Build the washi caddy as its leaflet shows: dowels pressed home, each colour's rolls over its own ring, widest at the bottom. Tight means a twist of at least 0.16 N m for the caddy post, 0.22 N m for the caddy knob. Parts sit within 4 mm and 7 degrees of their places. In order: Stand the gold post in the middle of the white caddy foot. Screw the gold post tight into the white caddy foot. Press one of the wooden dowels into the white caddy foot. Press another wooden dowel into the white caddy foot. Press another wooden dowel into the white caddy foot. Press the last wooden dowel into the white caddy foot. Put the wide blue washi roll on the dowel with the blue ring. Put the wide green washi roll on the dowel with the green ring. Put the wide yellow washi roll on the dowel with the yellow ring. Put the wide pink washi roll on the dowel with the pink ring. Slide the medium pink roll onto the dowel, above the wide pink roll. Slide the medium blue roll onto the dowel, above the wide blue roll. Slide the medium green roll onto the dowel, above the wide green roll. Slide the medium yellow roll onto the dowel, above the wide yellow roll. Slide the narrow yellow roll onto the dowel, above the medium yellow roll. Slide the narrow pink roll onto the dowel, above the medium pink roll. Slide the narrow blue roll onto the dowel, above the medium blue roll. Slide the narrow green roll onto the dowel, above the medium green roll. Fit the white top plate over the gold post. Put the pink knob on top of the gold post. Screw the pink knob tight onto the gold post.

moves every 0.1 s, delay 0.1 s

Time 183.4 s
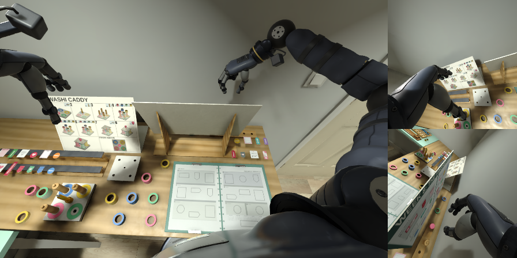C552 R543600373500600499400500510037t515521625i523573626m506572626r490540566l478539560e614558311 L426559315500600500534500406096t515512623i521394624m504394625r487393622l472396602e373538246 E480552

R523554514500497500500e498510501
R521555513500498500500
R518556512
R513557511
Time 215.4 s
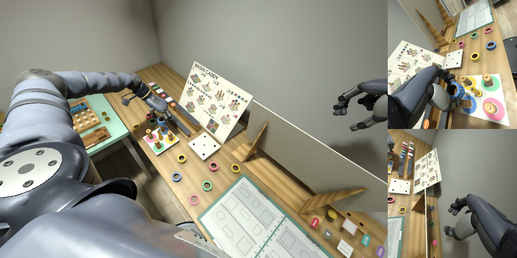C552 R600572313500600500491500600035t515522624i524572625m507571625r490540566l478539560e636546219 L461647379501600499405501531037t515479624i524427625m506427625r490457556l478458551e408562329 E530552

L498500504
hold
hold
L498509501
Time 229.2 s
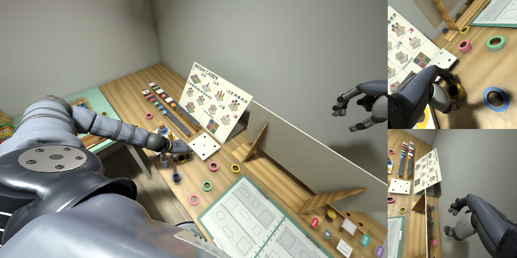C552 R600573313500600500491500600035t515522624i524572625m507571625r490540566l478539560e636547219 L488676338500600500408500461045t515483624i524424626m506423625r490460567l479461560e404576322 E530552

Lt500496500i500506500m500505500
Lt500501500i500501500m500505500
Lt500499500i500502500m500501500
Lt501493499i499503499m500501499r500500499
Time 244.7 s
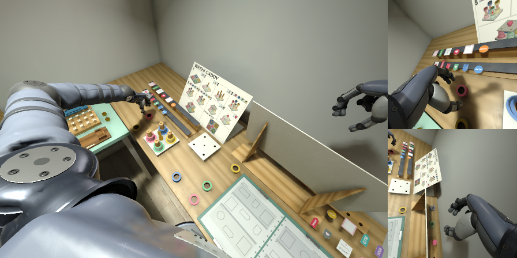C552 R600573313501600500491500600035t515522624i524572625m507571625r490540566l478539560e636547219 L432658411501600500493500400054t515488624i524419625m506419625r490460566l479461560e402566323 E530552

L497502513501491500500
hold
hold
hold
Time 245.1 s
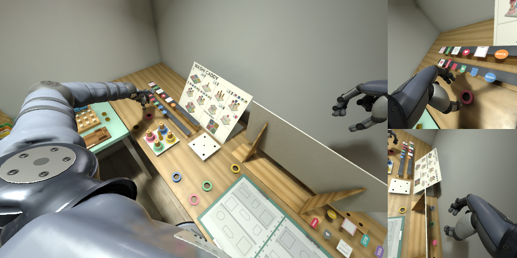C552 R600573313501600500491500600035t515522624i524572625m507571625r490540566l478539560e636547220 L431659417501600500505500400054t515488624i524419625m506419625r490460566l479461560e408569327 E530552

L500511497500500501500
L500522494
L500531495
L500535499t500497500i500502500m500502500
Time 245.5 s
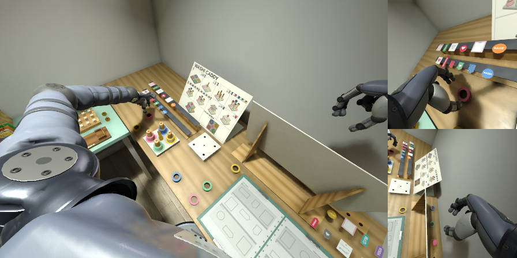C552 R600573313500600500491500600035t515522624i524572625m507571625r490540566l478539560e636547219 L431667415500600500505500400054t515488624i524419625m506419625r490460566l479461560e410573328 E530552

L500534500t500495500r500500499l500500499
L500528500t500497500i500502500r499500500l500499500
L500515500t500496500i500502500m500502500r500500499l500500499
L500504500t500501500i500501500m501501500r500500501l500500501
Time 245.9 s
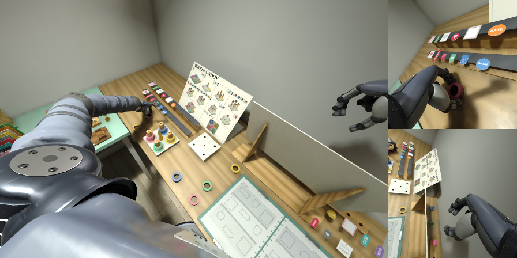C552 R600573313501600500491500600035t515522624i524572625m507571625r490540566l478539560e636547219 L431679415500600500505500400048t515484625i524421625m506421625r490460566l479461559e417581329 E530552

Lt500501500
hold
Lt500496500i500504500m500504500
Lt500495500i500505500m500505500r500500499
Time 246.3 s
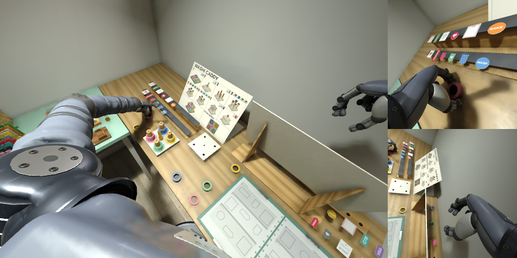C552 R600573313501600500491500600035t515522624i524572625m507571625r490540566l478539560e636547220 L431679415500600500505500400048t515485625i524422625m507422625r490460567l479461560e417581330 E530552

Li500505500m500505500
Lt500495500i500505500m500505500
Lt500501500i500505500m500501500
Lt500499500i500501500m500501500
Lt500494499i500502499m500503499r500500499l500500499
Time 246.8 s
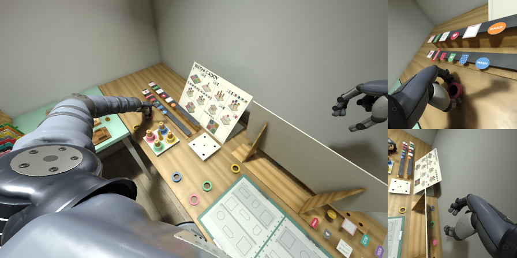C552 R600573313500600500491500600035t515522624i524572625m507571625r490540566l478539560e636547219 L431679415500600500505500400039t515481625i524428626m507427626r490460566l479461560e417581330 E530552

Lt501487498i499503499m499505498r500500497l501500497
Lt501486497i499505499m499506498
Lt501488498r500500497
L500498500t500488498i500506499m500507499r500500497l501500497
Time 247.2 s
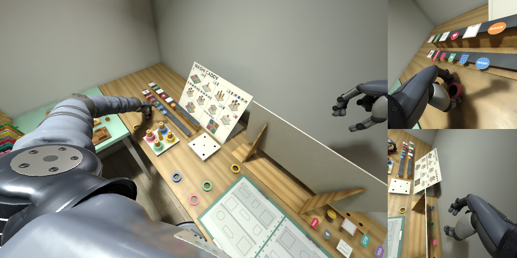C552 R600573313501600500491500600035t515522624i524572625m507571625r490540566l478539560e636547219 L431679415500600500505500400037t516480624i523428625m506427625r490460564l479461558e417581329 E530552

L500488499m500507498
L501475497r500500497
L503465488r500500497l500500498e473472492
L506460476
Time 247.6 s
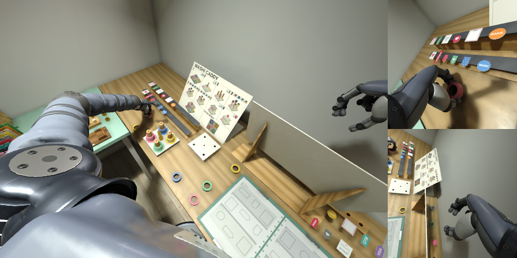C552 R600573313500600500491500600035t515522624i524572625m507571625r490540566l478539560e636547219 L431671414500600500505500400037t515480624i524428625m506428625r490460560l479461555e410574327 E530552

L509459465r500499497l500500498
L511461458
L512470454
L513480452r499499499l500499499
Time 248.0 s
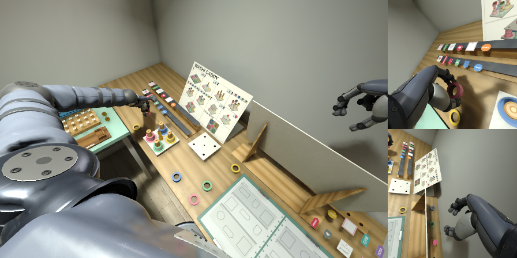C552 R600572313500600500491500600035t515522624i524572625m507571625r490540566l478539560e636546220 L435655401500600501505501400037t515480624i524428625m506428625r491460557l479461553e398564320 E530552

L514490448
L514496447
L511500457r500498499l500499499
L508501470
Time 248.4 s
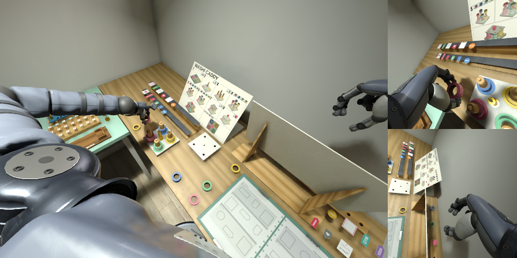C552 R600572313500600500491500600035t515522624i524572625m507571625r490540566l478539560e636546220 L441649379500600501505501400037t515480624i524428625m506428625r490459557l479460552e389557311 E530552

L504501484
hold
hold
hold
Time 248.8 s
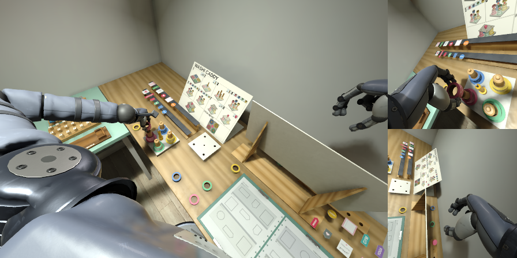C552 R600572313500600500491500600035t515522624i524572625m507571625r490540566l478539560e636547220 L443649371500600501505501400037t515480624i524428625m506428625r490457556l478459551e388556309 E530552

L501511499499500500500
L501521498
L501527498
L500528500
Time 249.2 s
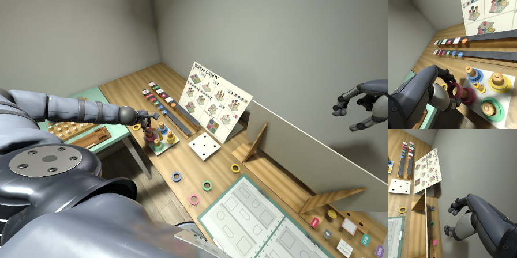C552 R600572313501600500491500600035t515522624i524572625m507571625r490540566l478539560e636547220 L443654371500600500505500400037t515480624i524428625m506428625r490457556l478459551e389558311 E530552

L500525500
L500520499t500491498i499504499m500504499l500499500
L500511499t500497500i500501500m500502500l500499500
L500503500t500501500i500499500m500499500l500501500
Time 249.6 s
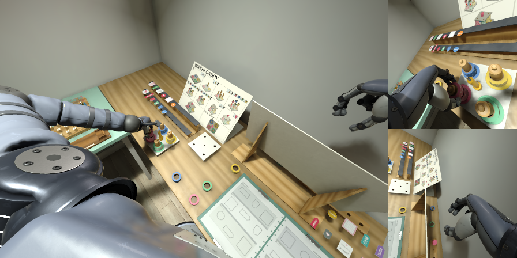C552 R600572313501600500491500600035t515522624i524572625m507571625r490540566l478539560e636546219 L443665370500600499505499400037t515480624i524428625m506428625r490457556l478459551e393563314 E530552

Lt500502500i500498500m500498500l500501500
Lt500503500i500496500m500496500
Lt500504500i500495500m500496500
Lt500505500i500493500m500494500r500502504l500500503
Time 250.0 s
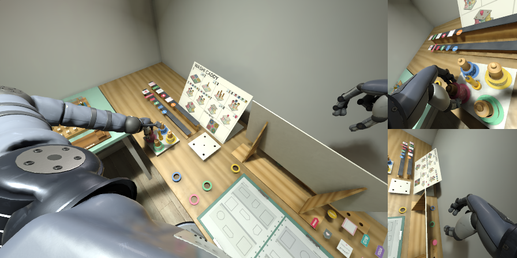C552 R600572313500600500491500600035t515522624i524572625m507571625r490540566l478539560e636547220 L443666371500600500505500400043t515483625i524425625m506425625r490457556l478459551e393564314 E530552

Lm500495500r500501504l501501503
Lr500502507l501501506
Ll501500504
Lr500500504l500500503
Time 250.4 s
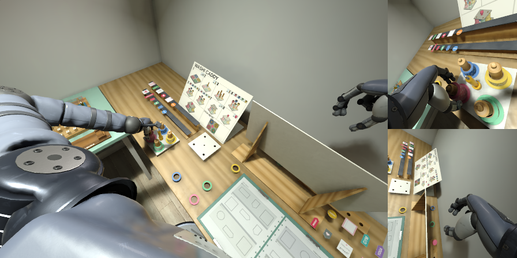C552 R600572313500600500491500600035t515522624i524572625m507571625r490540566l478539560e636547220 L443666371500600499505499400053t515487625i524420625m506419625r490459561l478460556e393564314 E530552

Lr500500502l500500502
Lr500500502
hold
Lr500500502l501500501
L500498500
L500488500
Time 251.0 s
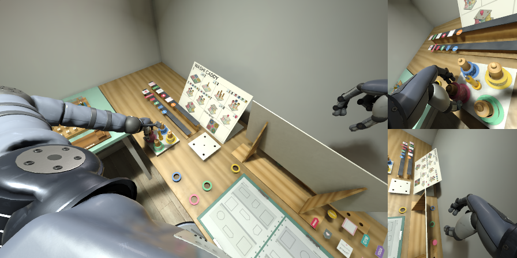C552 R600572313501600500491500600035t515522624i524572625m507571625r490540566l478539560e636547220 L443666371500600499505499400053t515488624i524419625m506419625r490460566l479460559e393564314 E530552

L500476499l500501501
L502470497
L506469492500503500500
L512477482500515500500
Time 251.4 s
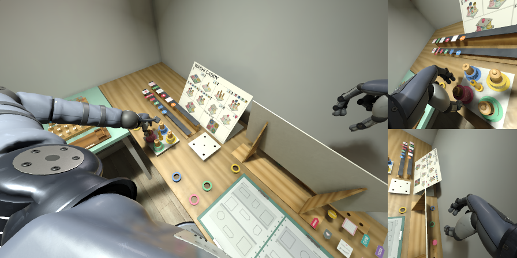C552 R600572313501600500491500600035t515522624i524572625m507571625r490540566l478539560e636547220 L444655370500600500505500400053t515488624i524419625m506419625r490460566l479461560e390559311 E530552

L519487472500529499500
L524495464500538500500
L527499461500541500500
L528500460500542499500
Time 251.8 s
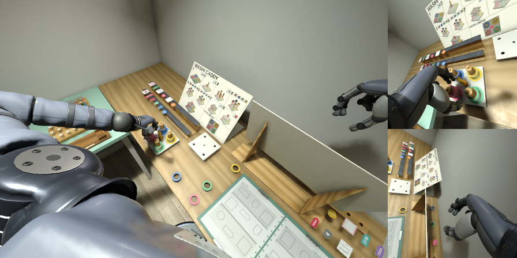C552 R600572313500600500491500600035t515522624i524572625m507571625r490540566l478539560e636547220 L452650357499600500461500408053t515488624i524419625m506419625r490460566l479461560e386554305 E530552

L527500461500541499500
L523500466499536500500
L520501471499531500500
L519501474500528499500
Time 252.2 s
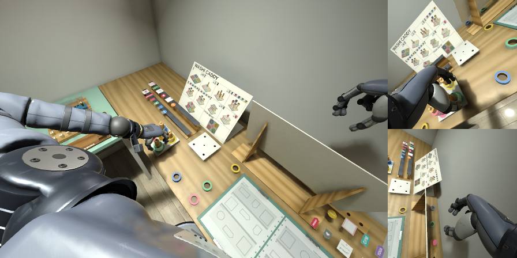C552 R600572313500600500491500600035t515522624i524572625m507571625r490540566l478539560e636547220 L463650341499600500417499444053t515488624i524419625m506419625r490460566l479461560e385552304 E530552

L518502474500527499500
L517504474500527500500
L518505474500528500500
L520509471499532500500
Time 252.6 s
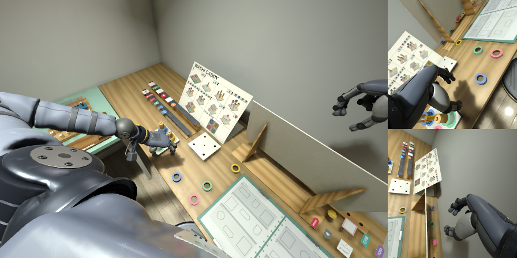C552 R600572313501600500491500600035t515522624i524572625m507571625r490540566l478539560e636547220 L472652328500600500401500487053t515488624i524419625m506419625r490460566l479461560e387556308 E530552

L522515469499536500500
L519516472500533499500
L514512480500524499500
L508508489500514500500
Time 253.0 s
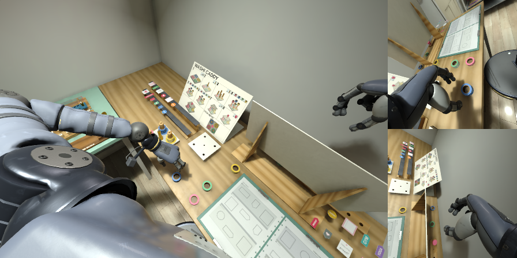C552 R600572313501600500491500600035t515522624i524572625m507571625r490540566l478539560e636546219 L479657318500600500405500530053t515488624i524419625m506419625r490460566l479461560e392565312 E530552

hold
L500500499500501500500
hold
hold
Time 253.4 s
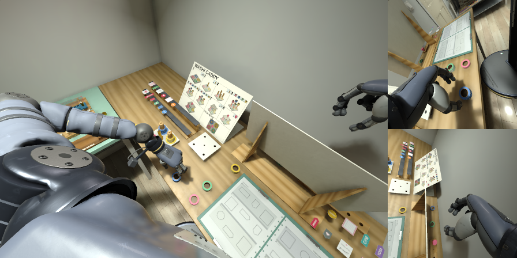C552 R600572313501600500491500600035t515522624i524572625m507571625r490540566l478539560e636547220 L481659316500600500407500538053t515488624i524419625m506419625r490460566l479461560e394568314 E530552

L502506499
L506516498
L505526498
L502533500t500499500i500501500m500501500
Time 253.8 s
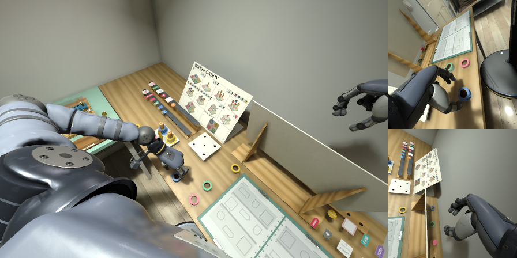C552 R600572313501600500491500600035t515522624i524572625m507571625r490540566l478539560e636547220 L482663315500600500407500538053t515488624i524419625m506419625r490460566l479461560e395570315 E530552

L500535500t500497500i500502500m500502500
L500532499t500492499i499504500m500504499r500500498l500499498
L500521500t500497500i500501500m500501500r500500499l501500500
L500508500t500494499i500504499m500504499r500500498l500500499
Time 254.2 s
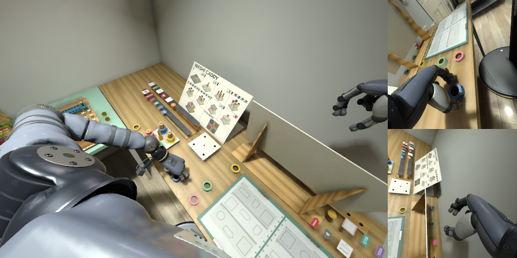C552 R600572313501600500491500600035t515522624i524572625m507571625r490540566l478539560e636546219 L482677315500600499407500537046t515483624i523422625m506422625r490459565l478461559e400579316 E530552

Lt500503500i500499500m500499500r500500501l500500501
Li500499500
Lt500501501i500500501m500500501
Lt500496500i500505500m500504500
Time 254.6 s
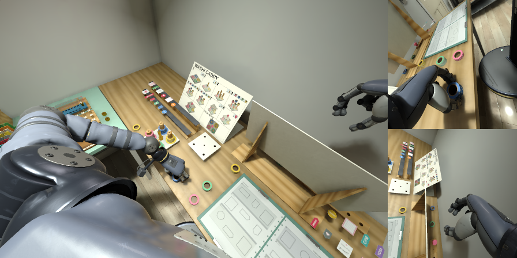C552 R600572313500600500491500600035t515522624i524572625m507571625r490540566l478539560e636547220 L482678315500600500407500537047t515484624i524422625m506422625r490460566l478461560e400581317 E530552

Lt500495500i500505500
L500500500t500495500i500505500m500505500
Lt499500500i500505500m500505500
Li500501500m501500500
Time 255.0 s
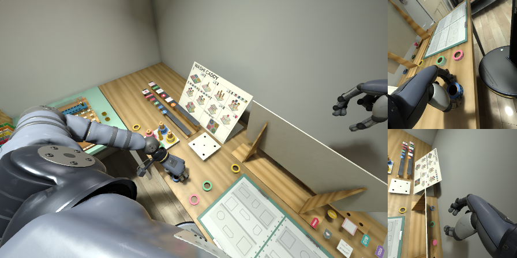C552 R600572313500600500491500600035t515522624i524572625m507571625r490540566l478539560e636547220 L482678315500600500407500537039t515481625i524427626m506426625r490459566l478461560e400581316 E530552

Lt500495499i500502499m500501499r500500499l501500499
Lt501488498i500502499m500502499r500500497l501500497
Lt502487498i499504499m500504499
Lr500500497
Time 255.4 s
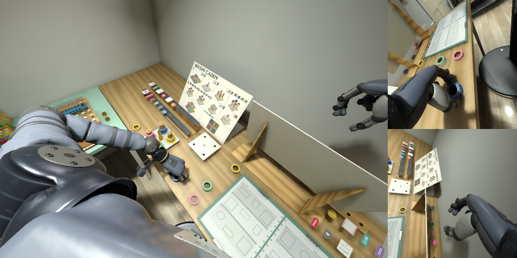C552 R600572313501600500491500600035t515522624i524572625m507571625r490540566l478539560e636546220 L482678315500600500407500537038t515479624i524427625m506426625r490460564l479461558e400581316 E530552

Li499506499m500506498r500500497l501500498
L500492500l501500498
L500481501t500490498r500500497l500500498
L497471508t500489498m500505499r500500497l500500498
